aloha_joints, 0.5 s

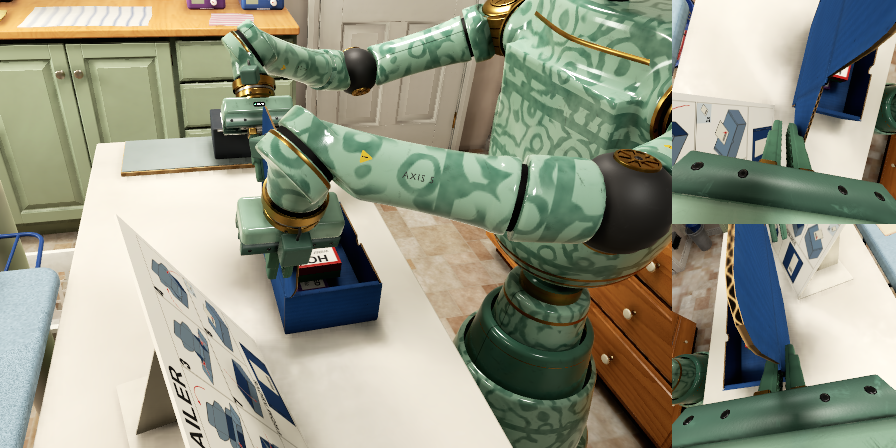R joints 70 23 -43 75 119 -105 -18, 585 -82 165, 3 66 -75, 100 -1 3, 6. L joints 99 29 -90 62 136 -94 -33, 620 159 169, 3 -36 -93, -100 3 -5, 8. Torso joints 325. Base. Camera 744 678 606, -29 -77 -57, -95 31 6
[1.734, 0.501, -1.565, 1.074, 2.372, -1.646, -0.568, 0.07, 1.216, 0.407, -0.751, 1.304, 2.074, -1.825, -0.318, 0.05, 0.325, 0.000, 0.000, 0.000]

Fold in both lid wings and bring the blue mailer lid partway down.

[1.723, 0.574, -1.573, 1.223, 2.385, -1.544, -0.556, 0.43, 1.214, 0.407, -0.749, 1.304, 2.075, -1.823, -0.322, 0.00, 0.325, 0.000, 0.000, 0.000]
